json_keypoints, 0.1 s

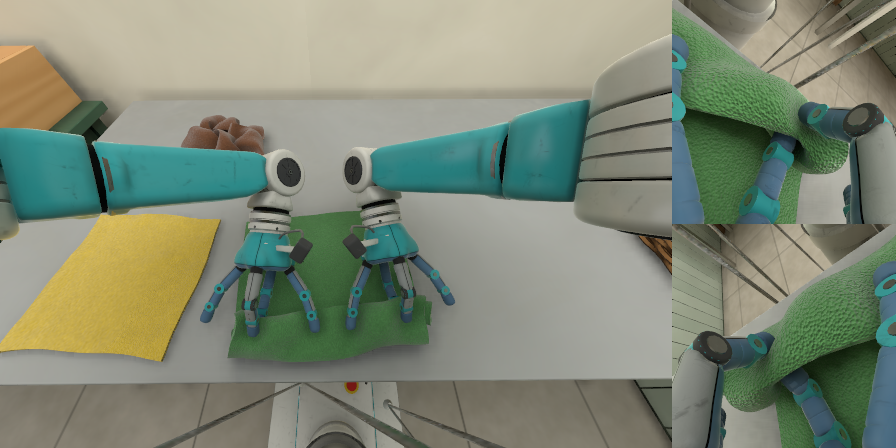R 249 -95 36, -85 -19 -49, 48 11 -87, 7, tips 0 -17 123, 75 0 122, 0 4 115, -76 0 122. L 234 108 35, -87 8 -50, -49 4 87, 5, tips 0 22 124, 78 0 121, 0 3 124, -76 0 121. Base. Head 0 54. Camera 149 0 395, 58 0 -81, 0 -100 0
{"right": {"points": [351.2, -72.1, 95.1, 242.9, -96.3, 47.5, 256.0, -93.2, 23.9], "thumb": [0.0, -16.7, 122.9], "index": [75.3, 0.0, 122.1], "middle": [0.0, 3.8, 115.1], "ring": [-76.0, 0.0, 121.5]}, "left": {"points": [338.2, 99.0, 94.8, 228.1, 108.7, 46.3, 240.6, 107.8, 24.2], "thumb": [0.0, 22.2, 123.7], "index": [77.9, 0.0, 120.5], "middle": [0.0, 3.4, 123.9], "ring": [-76.5, 0.0, 121.1]}, "base": [0.0, 0.0, 0.000], "head": [-0.001, 0.950]}

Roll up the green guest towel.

{"right": {"points": [351.0, -72.9, 95.6, 244.9, -97.1, 44.1, 254.7, -95.0, 26.8], "thumb": [0.0, 7.4, 106.8], "index": [75.5, 0.0, 121.8], "middle": [0.0, -14.7, 102.4], "ring": [-76.5, 0.0, 121.3]}, "left": {"points": [338.0, 99.4, 95.2, 229.8, 109.4, 43.3, 239.8, 108.8, 26.1], "thumb": [0.0, 14.0, 120.5], "index": [76.7, 0.0, 121.2], "middle": [0.0, 12.8, 118.9], "ring": [-75.7, 0.0, 121.6]}}
